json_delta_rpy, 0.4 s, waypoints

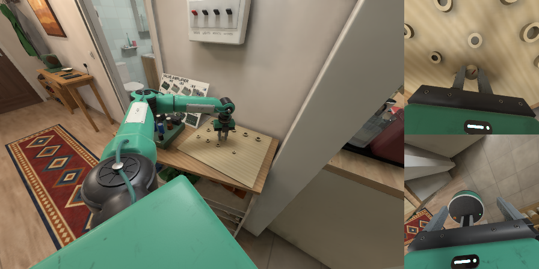R 551 -186 250, 0 0 -100, 0 -100 0, 110. L 567 463 38, 1 -1 -100, 84 -54 1, 26. Base. Head 52 40. Camera 108 68 566, 47 60 -64, 79 -62 0

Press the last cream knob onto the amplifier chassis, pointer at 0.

{"right": {"position": {"x": -0.1, "y": -0.1, "z": 0.0}}, "left": {"position": {"x": -1.1, "y": -0.3, "z": 38.9}, "rotation": {"roll": 0.0, "pitch": 0.1, "yaw": 0.0}, "grip": 0.00}}
